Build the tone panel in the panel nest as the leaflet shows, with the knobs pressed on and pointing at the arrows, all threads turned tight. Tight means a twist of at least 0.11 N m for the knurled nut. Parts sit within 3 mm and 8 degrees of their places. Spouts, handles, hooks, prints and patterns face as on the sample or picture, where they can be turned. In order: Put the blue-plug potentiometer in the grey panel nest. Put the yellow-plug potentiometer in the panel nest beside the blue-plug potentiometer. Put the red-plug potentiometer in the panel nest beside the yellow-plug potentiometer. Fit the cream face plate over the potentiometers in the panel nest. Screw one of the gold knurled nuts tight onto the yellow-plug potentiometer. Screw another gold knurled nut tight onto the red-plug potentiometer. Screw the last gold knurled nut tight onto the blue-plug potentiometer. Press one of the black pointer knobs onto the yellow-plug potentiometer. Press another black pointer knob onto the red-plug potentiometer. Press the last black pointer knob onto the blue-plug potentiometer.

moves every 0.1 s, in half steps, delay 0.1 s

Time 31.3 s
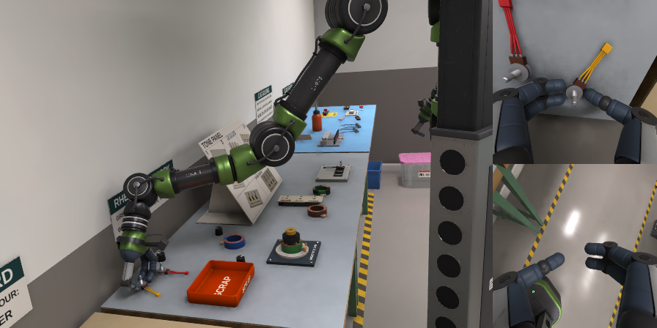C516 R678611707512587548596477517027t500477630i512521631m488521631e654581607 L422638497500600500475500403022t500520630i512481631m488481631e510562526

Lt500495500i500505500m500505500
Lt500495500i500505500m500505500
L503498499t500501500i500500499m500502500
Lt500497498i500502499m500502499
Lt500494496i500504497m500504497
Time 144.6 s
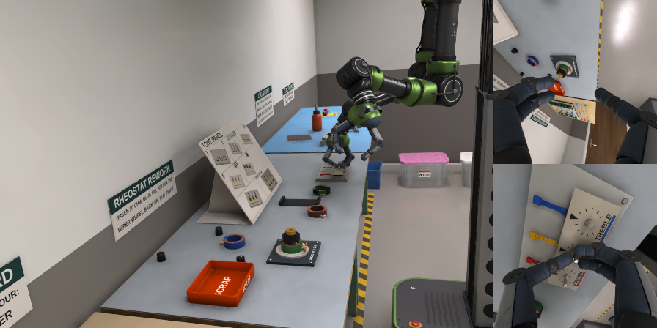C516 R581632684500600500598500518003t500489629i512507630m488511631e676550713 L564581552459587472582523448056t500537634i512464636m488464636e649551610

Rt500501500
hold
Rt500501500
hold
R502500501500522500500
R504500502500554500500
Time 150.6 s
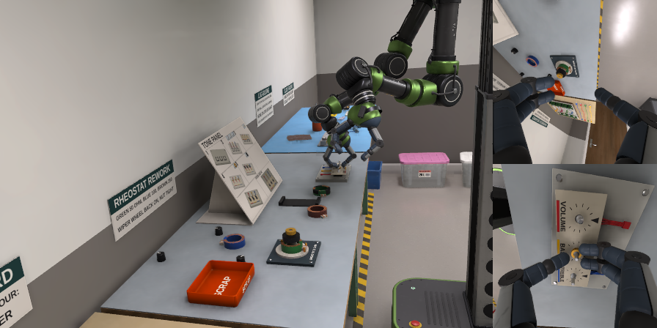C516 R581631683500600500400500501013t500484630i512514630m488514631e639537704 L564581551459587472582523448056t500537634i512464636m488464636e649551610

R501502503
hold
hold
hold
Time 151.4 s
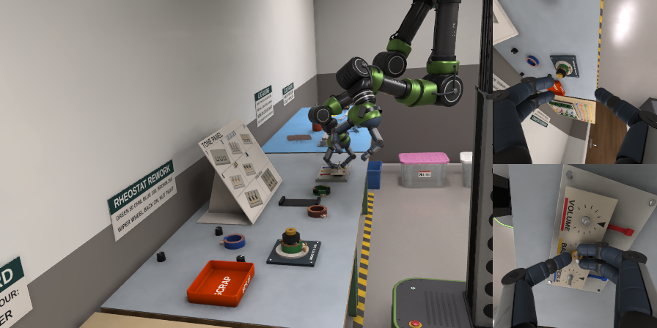C516 R581632684500600501400500495005t500489629i512510631m488511631e638536703 L564581551459587472582523448056t500537634i512464636m488464636e649551610

Rt500499500i500495500m500495500
Rt500499500i500495500m500494500
Rt500503498i500498498m500497498
Rt500506498i500498498
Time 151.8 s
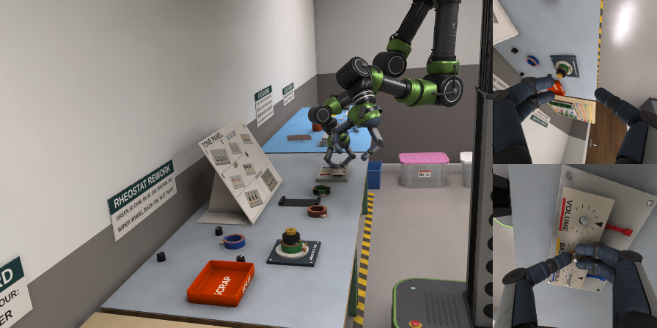C516 R581632683500600501400500495003t500488630i512508632m488507632e638536703 L564581551459587472582523448056t500537634i512464636m488464636e649551610

Ri500498498
Rm500498498
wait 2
R502502501500514500500
R502502501500526500500
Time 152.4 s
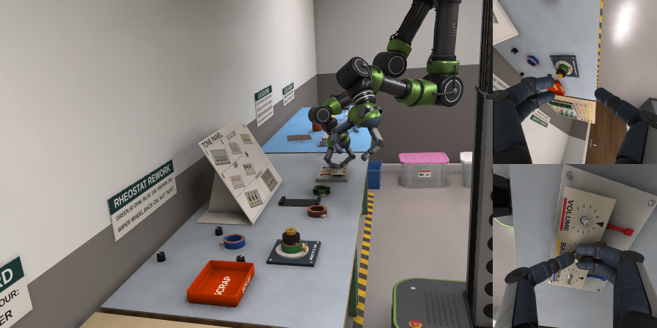C516 R581632684500600501400500496001t500491629i512510631m488509631e638536703 L564581551459587472582523448056t500537634i512464636m488464636e649551610

R502502501498532499500
R504502502498530499500
R504502502500526500500
R504502502500522500500
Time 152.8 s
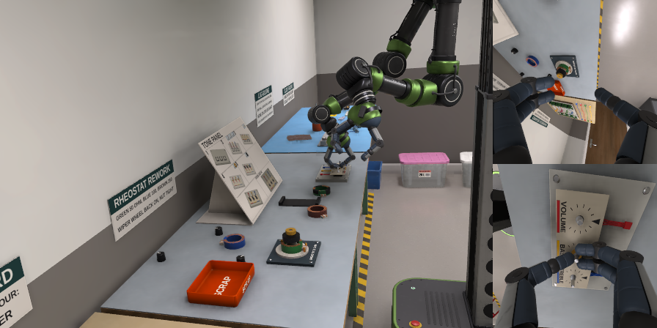C516 R581632683501600500401501512001t500491629i512509631m488509631e638536704 L564581551459587472582523448056t500537634i512464636m488464636e649551610

R504502502499520502500
R504502502499518502500t500503498i500497498m500495498
R505502503499518502500
R505502503500518500500t500504498i500496498m500494497
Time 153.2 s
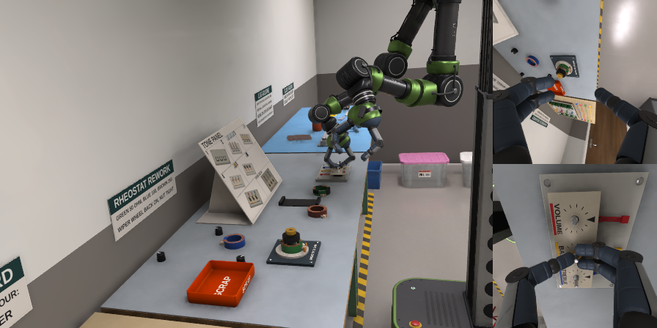C516 R581632683500600500403500524000t500492628i512508630m488510631e640538705 L564581552459587472582523448056t500537634i512464636m488464636e649551610

R505502503500520500500
R504502502500518500500t500505497m500493496
R504502502500516500500
hold
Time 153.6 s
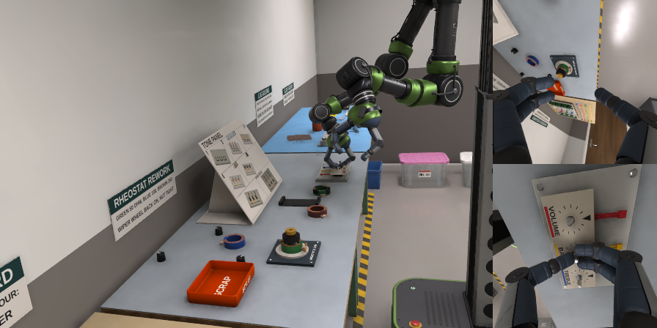C516 R581632683500600500406500533000t500492628i512507630m488510631e641538706 L564581551459587472582523448056t500537634i512464636m488464636e649551610

R504502502500508500500t500507496i500496498m500492495
R504502502500508500500
hold
R505502503500506500500t500508495i500495497m500490494
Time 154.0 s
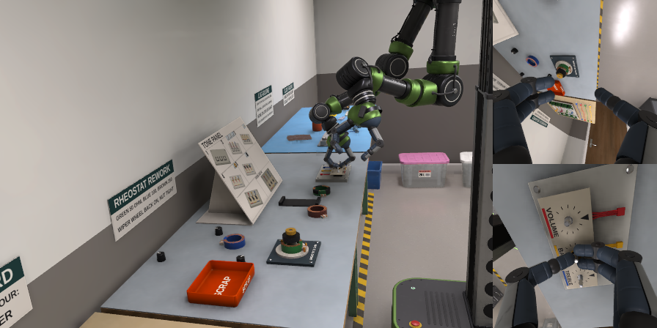C516 R581632683500600500407500538000t500492628i512507630m488510631e641538706 L564581551459587472582523448056t500537634i512464636m488464636e649551610

R505502503500506500500
R505502503500508500500
R504502502500508500500t500509494i500494497m500489493
hold
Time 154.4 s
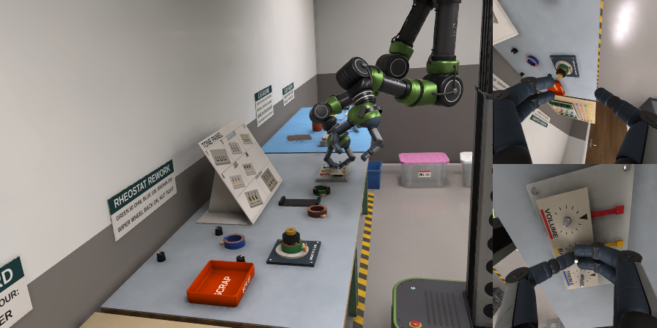C516 R581632683500600501409500541000t500492628i512507629m488510631e642539707 L564581551459587472582523448056t500537634i512464636m488464636e649551610

R505502503500506500500t500510493m500488493
R505502503498508499500
R505502503498512499500t500511493i500493497
R505502503500514500500t500512492m500487492
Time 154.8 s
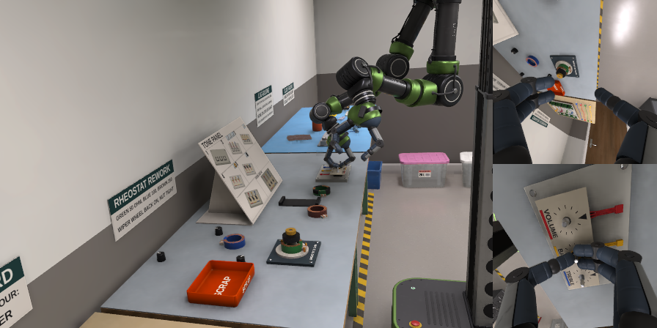C516 R581632683500600500410500544000t500492628i512507629m488510631e642539707 L564581551459587472582523448056t500537634i512464636m488464636e649551610

R505502503500514500500
R505502503500510500500t500513491i500492496m500486491
R505502503500508500500
R504502504500508500500
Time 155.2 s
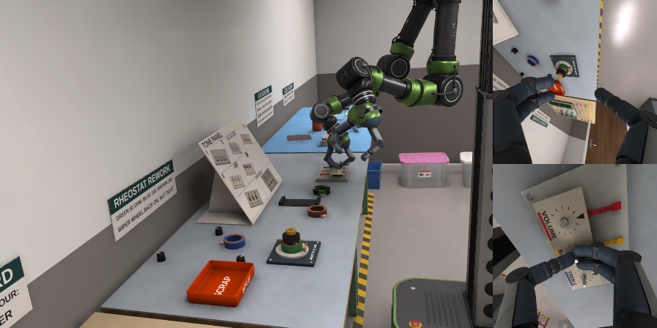C516 R581632683500600500413500550000t500492628i512506629m488508630e643540707 L564581551459587472582523448056t500537634i512464636m488464636e649551610

R504502504500508500500i500490494m500488492
R504502504500508500500
R502498501500498500500
hold
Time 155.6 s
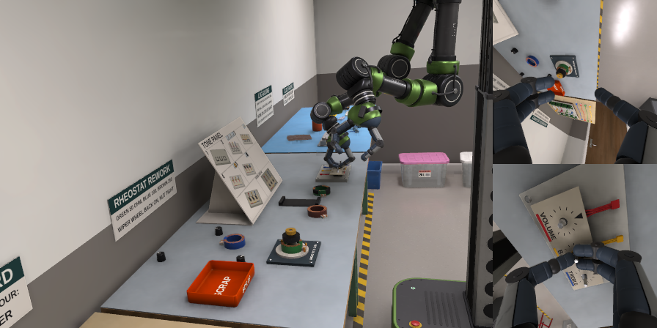C516 R581632683500600500415500553000t500492628i512506629m488508630e643540708 L564581551459587472582523448056t500537634i512464636m488464636e649551610

hold
hold
hold
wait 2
Ri500491494m500489493
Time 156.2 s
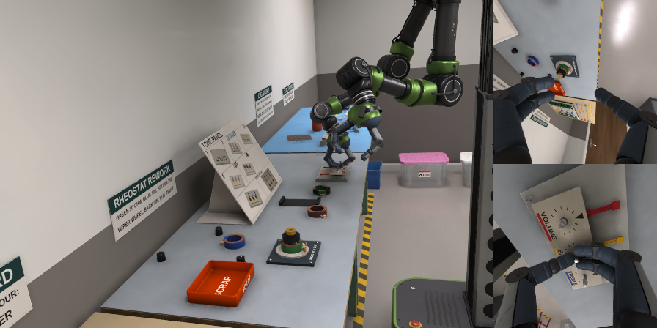C516 R581632683500600500414500551000t500492628i512506629m488508630e643540708 L564581552459587472582523448056t500537634i512464636m488464636e649551610

Rt500506495i500496497m500494496
Rt500497500i500504500m500502499
Rt500493501i500508501m500506500
Rt500492502i500509502m500507501
R504498502i500508502m500506501
Rt500498501i500508503m500505501
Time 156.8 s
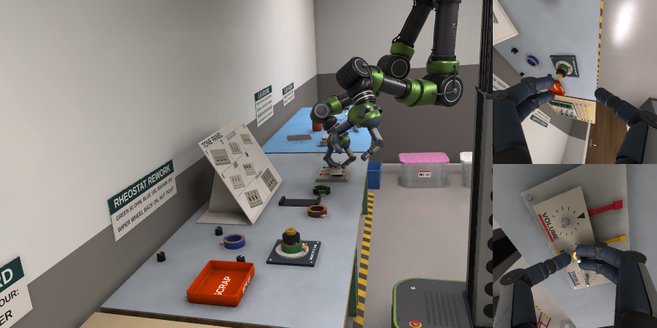C516 R582632683501600500414500551008t500486629i512510629m488512630e643540708 L564581551459587472582523448056t500537634i512464636m488464636e649551610

Ri500508503
Ri500508503m500504501
hold
Ri500508503
R498498504499500502500i500509504m500504502
R500498504
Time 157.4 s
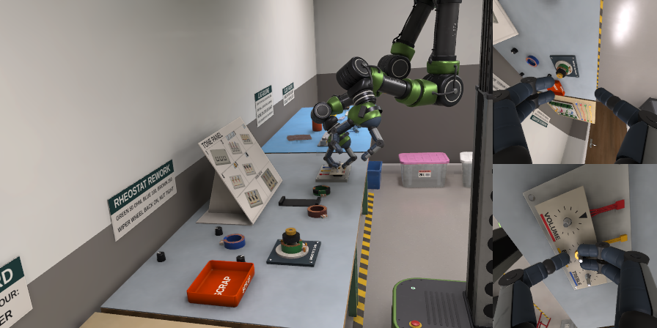C516 R582632683501600500414500551011t500485629i512512629m488514630e643540708 L564581551459587472582523448056t500537634i512464636m488464636e649551610

R500500504
Ri500509504
hold
Ri500509505m500503502
Ri500510505
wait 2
R497502505500512500500
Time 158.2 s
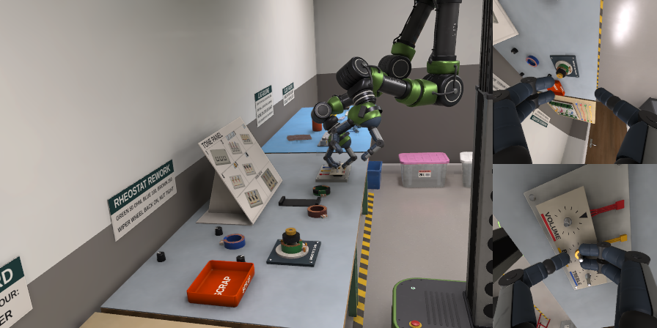C516 R582632683500600500414500551012t500485629i512514630m488514630e644540708 L564581551459587472582523448056t500537634i512464636m488464636e649551610

R497502505500524500500
R497502505500536500500
R500500504499540502500
R500500504499542502500
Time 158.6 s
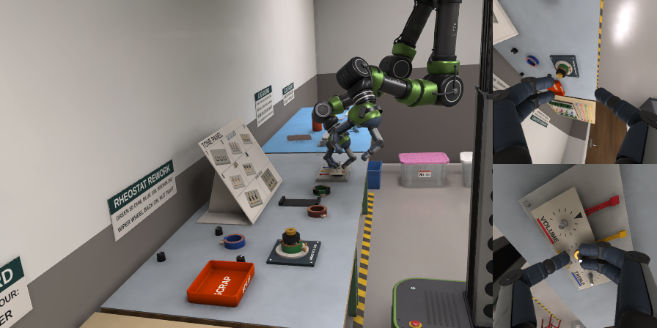C516 R582632682500600500422500562012t500485629i512513630m488514630e645541708 L564581551459587473582523448056t500537634i512464636m488464636e649551610

R502500505500540500500i500510504
R503500504498528499500i500499500m500499500
R504500502500516500500i500497499m500498499
Ri500496499m500497499
